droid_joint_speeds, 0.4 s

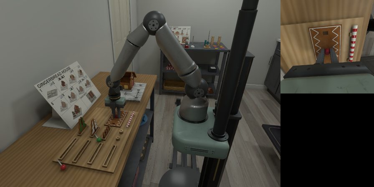R joints -10 29 -6 120 6 31 90, 473 39 30, 0 0 -100, -100 1 0, 18. Torso joints 519. Base. Camera 141 827 620, 20 -86 -47, -98 -22 -2

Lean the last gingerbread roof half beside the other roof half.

[0.00, -0.05, -0.01, 0.00, -0.01, 0.05, -0.01, 1.00, 0.000, 0.000, 0.000, 0.000]
